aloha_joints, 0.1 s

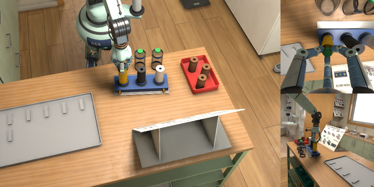R joints -26 13 105 -5 54 -41, 406 195 153, 2 0 -100, 35 94 1, 23, tips 0 -18 146, 17 10 147, -18 11 146. Torso joints 269. Base. Camera 1308 360 1276, -56 -5 -83, -10 99 1
[-0.453, 0.222, 1.830, -0.085, 0.939, -0.711, 0.17, 0.000, -0.018, 0.146, 0.017, 0.010, 0.147, -0.018, 0.011, 0.146, 0.269, 0.000, 0.000, 0.000]

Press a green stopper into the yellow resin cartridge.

[-0.453, 0.225, 1.832, -0.087, 0.934, -0.710, 0.06, 0.000, -0.014, 0.145, 0.012, 0.007, 0.145, -0.011, 0.007, 0.144, 0.269, 0.000, 0.000, 0.000]
